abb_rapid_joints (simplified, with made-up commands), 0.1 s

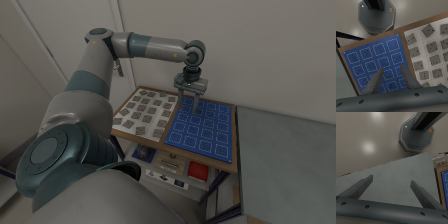R joints -30 135 29 114 123 -68 40, 519 -344 251, 0 0 -100, 0 100 0, 128. L joints 105 58 -99 123 -82 88 -101, 500 299 159, 0 -1 -100, -27 96 -1, 58. Torso joints 730. Base. Head 44 44. Camera 114 57 578, 51 49 -70, 69 -72 0
T_ROB_R: MoveAbsJ [-30.5,135.2,29.3,113.6,122.9,-67.7,40.3], v10, fine, tool0;
T_ROB_R: g_MoveTo 128.0;
T_ROB_L: MoveAbsJ [104.5,58.4,-99.3,122.5,-82.0,88.1,-101.1], v10, fine, tool0;
T_ROB_L: g_MoveTo 58.1;
Set_torso [729.7];
Set_base [0.0,0.0,0.0];
Set_head [43.7,44.4];

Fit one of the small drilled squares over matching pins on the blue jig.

T_ROB_R: MoveAbsJ [-30.6,135.2,29.3,113.6,122.8,-67.6,40.4], v10, fine, tool0;
T_ROB_L: MoveAbsJ [101.8,65.6,-102.7,125.2,-87.0,85.7,-101.7], v300, fine, tool0;
Set_torso [730.9];
Set_base [-0.1,0.1,0.0];
